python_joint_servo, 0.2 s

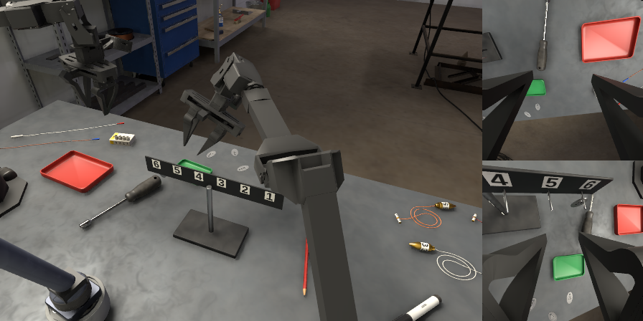R joints 46 41 41 32 101 43, 347 -20 187, -43 31 -85, -6 93 37, 36. L joints 48 -2 87 2 95 43, 288 206 251, -3 -2 -100, 9 100 -2, 66. Camera -114 -396 602, 69 38 -61, 50 -87 3
right.servo_j([0.801, 0.710, 0.716, 0.564, 1.767, 0.757])
right.gripper.move(0.036)
left.servo_j([0.838, -0.030, 1.515, 0.034, 1.661, 0.747])
left.gripper.move(0.066)

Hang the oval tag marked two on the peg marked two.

right.servo_j([0.818, 0.723, 0.705, 0.552, 1.762, 0.768])
